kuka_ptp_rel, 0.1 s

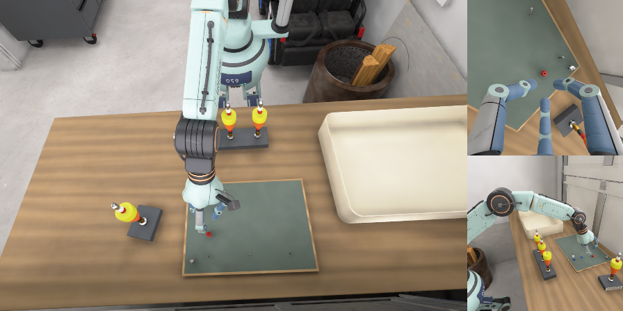R joints 9 41 63 1 41 60, 706 -112 81, 42 -7 -91, 31 -93 22, 33, tips 0 -24 146, 21 12 146, -21 12 146. Torso joints 206. Base. Camera 842 -24 689, -46 -1 -89, 5 100 -4

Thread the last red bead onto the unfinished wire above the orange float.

PTP_REL {A1 -0.01, A2 1.81, A3 -1.99, A4 0.34, A5 0.27, A6 -0.26}
GRIP(35.0)
